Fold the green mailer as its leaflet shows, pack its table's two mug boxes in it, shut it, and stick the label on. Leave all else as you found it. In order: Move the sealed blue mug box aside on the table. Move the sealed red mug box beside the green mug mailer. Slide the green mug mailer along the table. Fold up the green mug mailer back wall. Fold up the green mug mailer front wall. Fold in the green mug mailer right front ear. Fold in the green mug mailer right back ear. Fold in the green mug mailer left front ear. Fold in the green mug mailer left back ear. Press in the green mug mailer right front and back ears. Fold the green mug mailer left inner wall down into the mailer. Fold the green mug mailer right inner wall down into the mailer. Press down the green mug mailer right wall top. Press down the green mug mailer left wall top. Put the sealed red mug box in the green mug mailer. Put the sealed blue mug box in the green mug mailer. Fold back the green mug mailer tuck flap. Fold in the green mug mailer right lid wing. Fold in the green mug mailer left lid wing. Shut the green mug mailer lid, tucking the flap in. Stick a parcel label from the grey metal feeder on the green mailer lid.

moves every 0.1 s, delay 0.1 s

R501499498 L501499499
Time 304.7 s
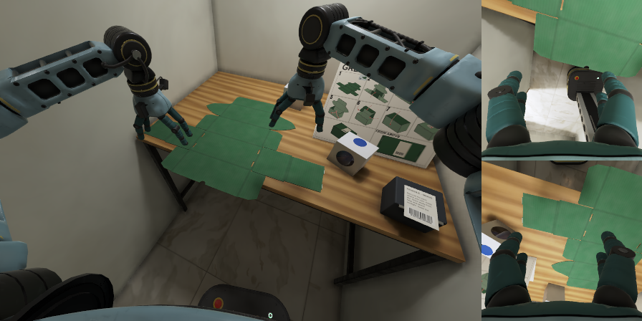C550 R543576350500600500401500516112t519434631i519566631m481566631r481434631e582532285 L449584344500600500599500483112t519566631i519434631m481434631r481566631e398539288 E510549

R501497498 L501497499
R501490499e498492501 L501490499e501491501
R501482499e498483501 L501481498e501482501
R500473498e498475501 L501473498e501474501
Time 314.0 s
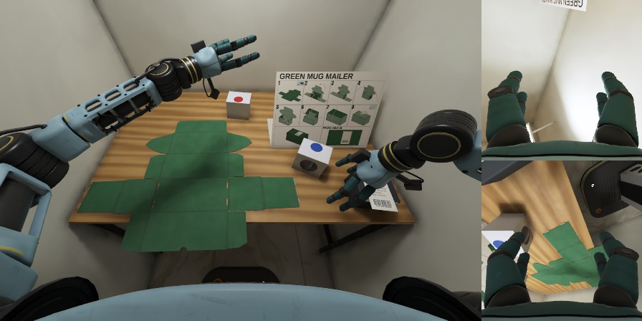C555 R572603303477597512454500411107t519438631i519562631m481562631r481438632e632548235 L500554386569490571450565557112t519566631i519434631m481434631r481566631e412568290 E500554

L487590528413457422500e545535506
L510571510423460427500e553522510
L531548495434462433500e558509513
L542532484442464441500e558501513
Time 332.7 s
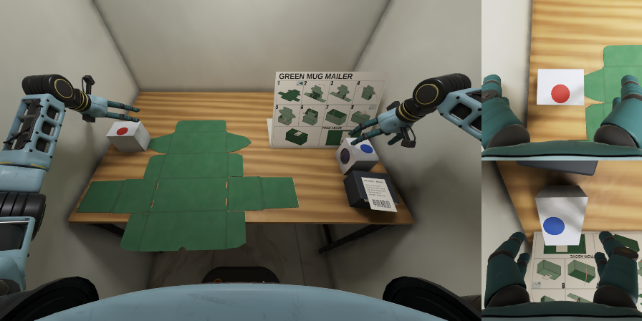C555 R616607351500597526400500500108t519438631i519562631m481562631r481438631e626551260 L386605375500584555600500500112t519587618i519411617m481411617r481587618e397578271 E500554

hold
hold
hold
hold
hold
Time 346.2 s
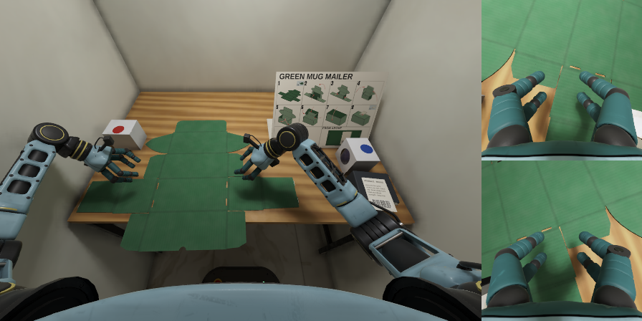C555 R507630334442581508529511595050t519467631i519533631m481533631r481467631e583603269 L408630331560580507527488404050t519533631i519467631m481467631r481533631e391585252 E500554

hold
R500505498 L502505498
R499514496 L503514496
R497523495 L504522495
R497527494 L505526495
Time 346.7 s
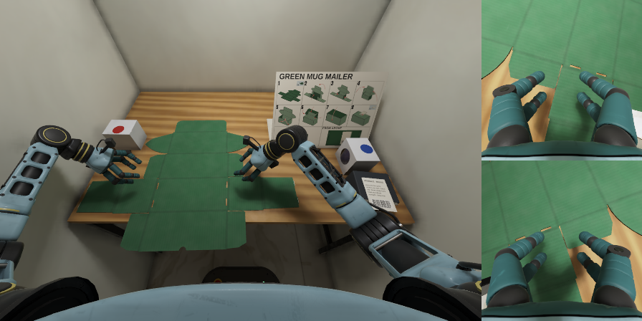C555 R506634333442581508528511595050t519467631i519533631m481533631r481467631e582604267 L409634330560580507527488404050t519533631i519467631m481467631r481533631e391586251 E500554

R497525495 L505524495
R499518496 L504519496
R500513497 L502513497
R500510498 L501510498
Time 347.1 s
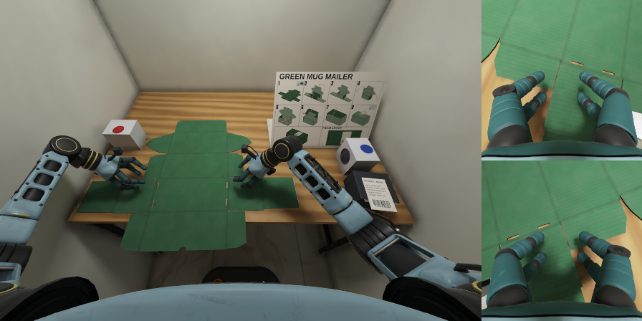C555 R505641332442581508529512595050t519467631i519533631m481533631r481467631e582606265 L410641329560580507526488404050t519533631i519467631m481467631r481533631e393588251 E500554

R499508498 L502507498
R498506496 L504506496
R496506495 L505505495
R495506494 L507505494m500500501
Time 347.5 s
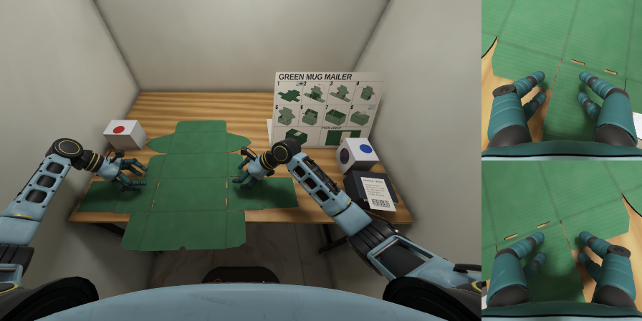C555 R505642332442581509529510595050t519467631i519533631m481534630r481467631e581606266 L410642329559580508527490404050t519533631i519467631m481466630r481533631e393589251 E500554

R497505487498499501500 L508505488498502499500e496499492
R502505476498496502500m500497501 L509505477498505499500
R511505467497493502500m500494501 L514505469497507498500m500504501
R521505465497493501500m500490501 L521505466497507498500m500509501
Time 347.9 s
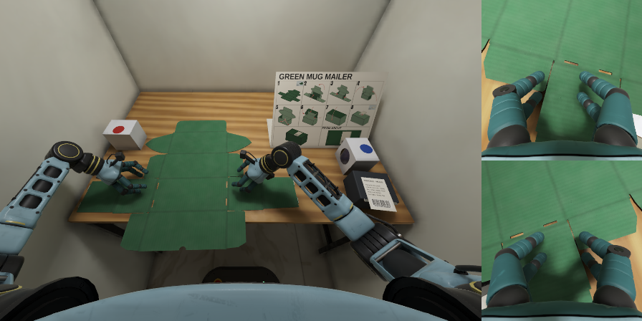C555 R505642327441580509526509596050t519467631i519533631m481540631r481467631e583607263 L412642325559580507524491403050t519533631i519467631m481458631r481533631e391588247 E500554

R530506468496494501500m500488501 L529505470496506498500m500513501
R536506474496495501500m500488501 L535505475496505498500m500515500
R539506478496496501500m500489500e532491480 L539505481496504498500m500517500
R541506481496496501500m500491500 L542505484496503498500m500517500
